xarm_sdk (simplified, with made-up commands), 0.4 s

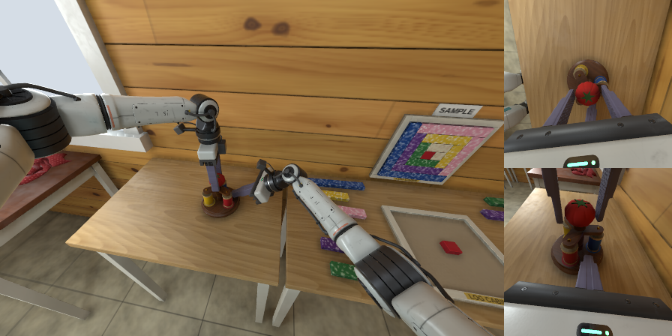R 583 167 41, 12 79 -61, 99 -14 1, 0. L 561 222 124, 0 0 -100, 98 21 0, 66. Base. Camera 153 16 548, 75 15 -64, 19 -98 0
right.set_servo_cartesian([583.0, 166.8, 40.8, 179.3, -52.7, 82.6])
right.set_gripper_position(0)
left.set_servo_cartesian([560.8, 222.3, 124.0, -179.9, 0.1, 102.1])
left.set_gripper_position(438)
base.move(0.0, 0.0, 0.0)

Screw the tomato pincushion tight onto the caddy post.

right.set_servo_cartesian([582.3, 165.0, 34.8, 179.7, -52.0, 82.3])
left.set_servo_cartesian([561.2, 222.9, 123.2, -179.5, 0.0, 123.8])
